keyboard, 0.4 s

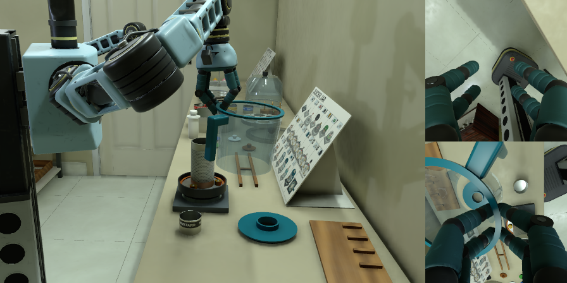R 20 202 878, 10 99 -3, -97 10 22, 0, tips 19 -6 130, 19 7 130, -19 7 130, -19 -6 130. L -266 306 1489, 0 100 0, 74 0 -67, 42, tips 18 29 131, 19 -29 131, -19 -29 131, -19 29 131. Base. Camera 521, 1 31 95, 100 -2 0

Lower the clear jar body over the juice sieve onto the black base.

R> a24 r2 w57 q33 l2
